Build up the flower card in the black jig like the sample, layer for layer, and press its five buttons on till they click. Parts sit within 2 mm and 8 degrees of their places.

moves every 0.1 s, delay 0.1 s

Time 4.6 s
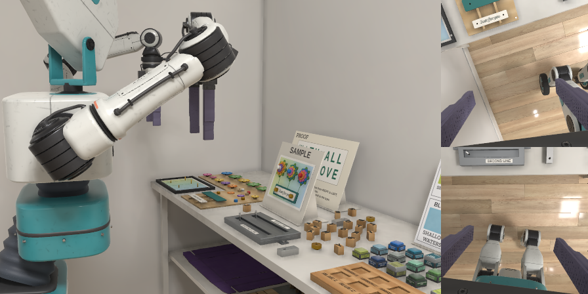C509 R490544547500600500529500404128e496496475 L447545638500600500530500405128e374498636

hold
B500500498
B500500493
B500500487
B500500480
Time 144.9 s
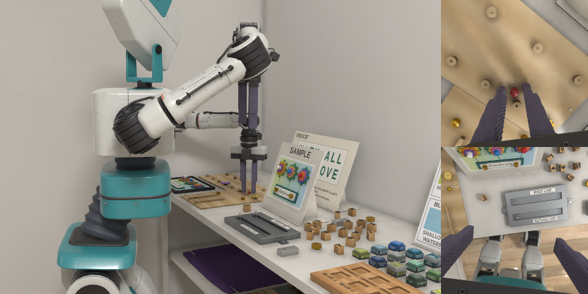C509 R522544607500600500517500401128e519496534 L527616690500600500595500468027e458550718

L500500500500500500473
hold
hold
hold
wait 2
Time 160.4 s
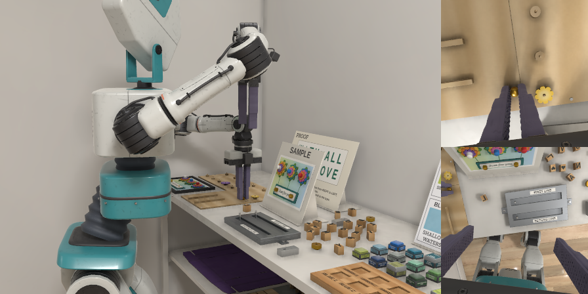C509 R522544607500600500517500401128e519496534 L521616668500600500590500544013e462554715

L499487501
L491486506
L481487514
L470490523
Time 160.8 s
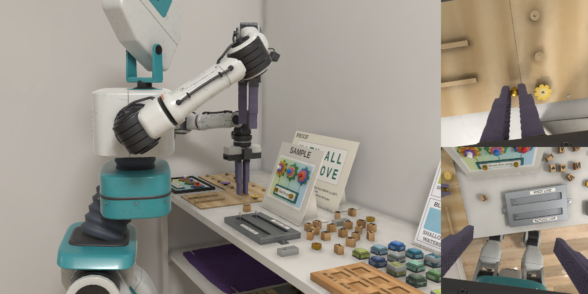C509 R522544607500600500517500401128e519496534 L520612669501600500590500544013e461552716

L462493528
L459496530
L459499531
L459501531
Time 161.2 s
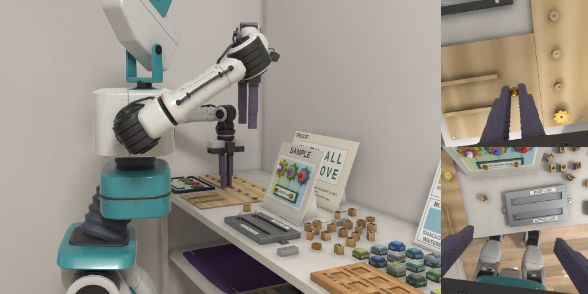C509 R522544607500600500517500401128e519496534 L504608681501600500590499544013e440545722

L458500531
L458500531
L458500531e446475485
L459500531e450476480
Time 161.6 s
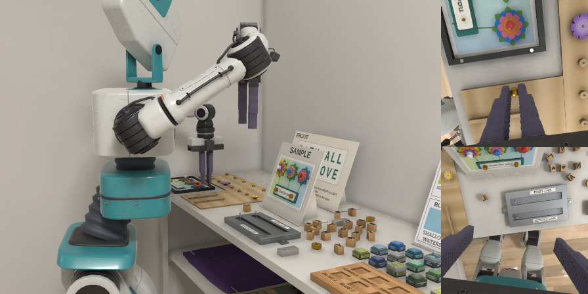C509 R522544607500600500517500401128e519496534 L485608694501600500590499544013e414532720

L460501530e455477477
L463502528e463482478
L469503524
L477506517
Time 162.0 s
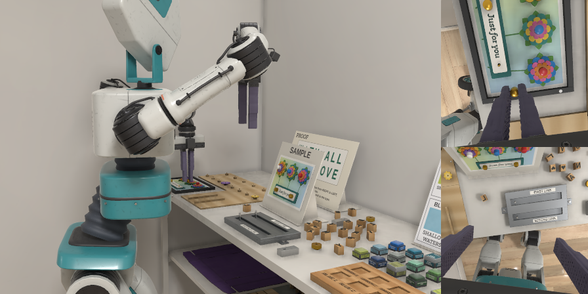C509 R522544607500600500517500401128e519496534 L467609707501600500590499544013e394522710

L485508511
L493508506
L498507502
hold
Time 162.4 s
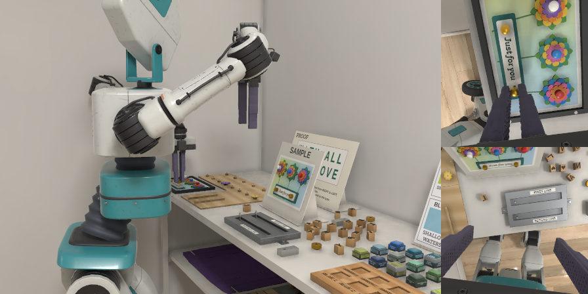C509 R522544607500600500517500401128e519496534 L460612713500600500590500544013e389519706

hold
hold
L500501500
L500502500
L500504499
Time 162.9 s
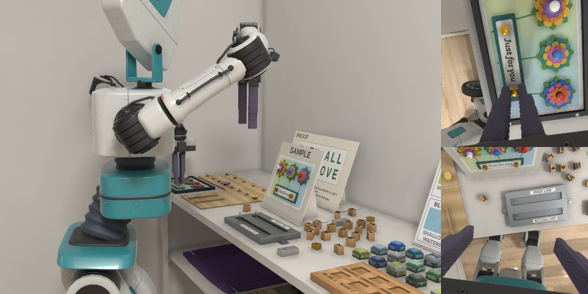C509 R522544607500600500517500401128e519496534 L460613713500600500590500544013e389519706

L500506499
L500507500
L500506500
L500503500
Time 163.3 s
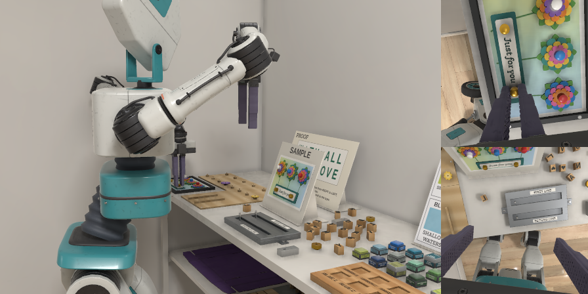C509 R522544607500600500517500401128e519496534 L460615713500600500590500544013e390520707

L500501500
hold
hold
L500500500500500500510
L500500500500500500508
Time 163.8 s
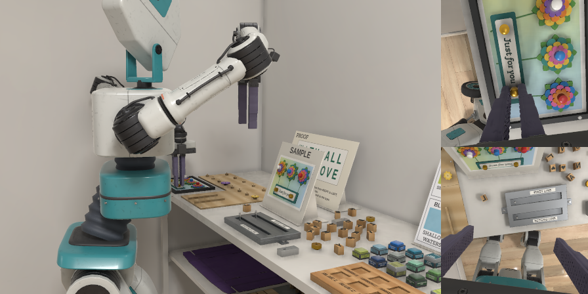C509 R522544607500600500517500401128e519496534 L460615713500600500590500544013e390520707

hold
hold
L500499500
L500494500
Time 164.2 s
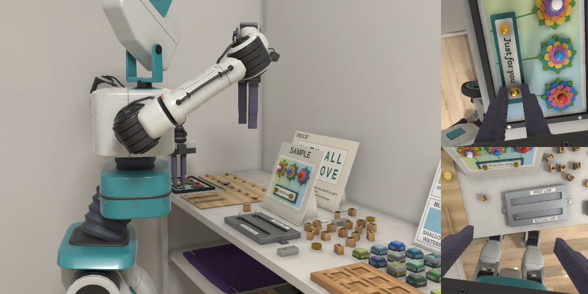C509 R522544607500600500517500401128e519496534 L460615713500600500590500544021e390520707

L500487500500500500540
L502481502500500500540
L503477504500500500540
L505468507500500500540e496503498
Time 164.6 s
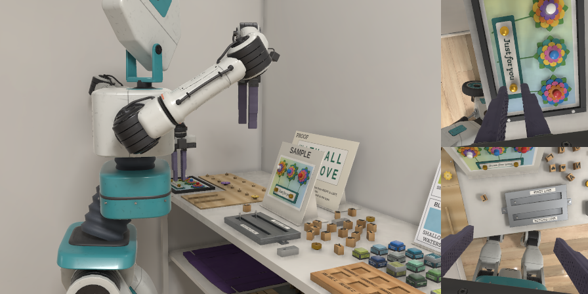C509 R522544607500600500517500401128e519496534 L460608713500600500590500544027e389519705

L506459509500500500540e499505500
L506455509500500500540
L507456509500500501540
L506461508500500501531
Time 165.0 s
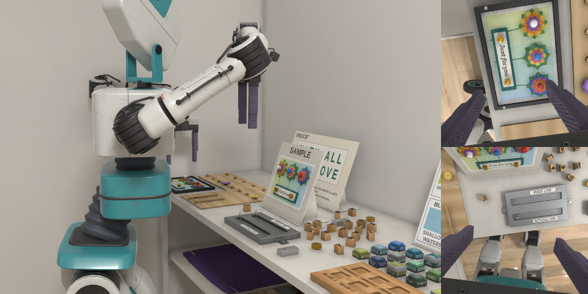C509 R522544607500600500517500401128e519496534 L463590717501600500590499544108e388520705

L505466507
L504475505
L503485504
L502493502
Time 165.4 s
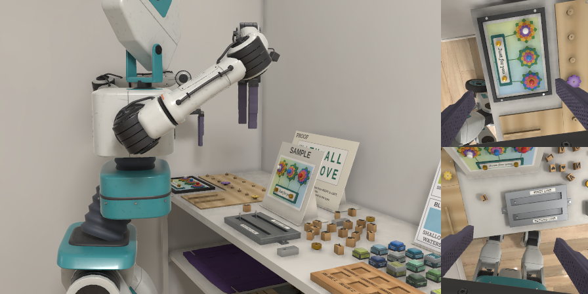C509 R522544607500600500517500401128e519496534 L465577720500600500590500544128e391519707

hold
hold
hold
hold
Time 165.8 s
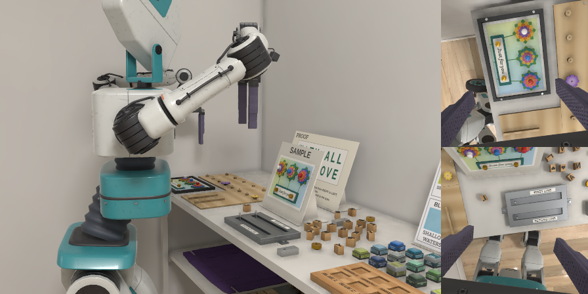C509 R522544607500600500517500401128e519496534 L465575720500600500590500544128e392519708

hold
hold
hold
hold
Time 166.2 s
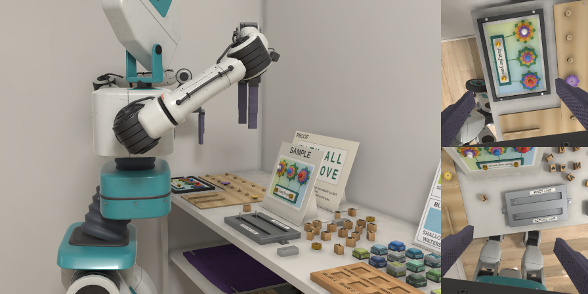C509 R522544607500600500517500401128e519496534 L465576720500600500590500544128e392519708

done
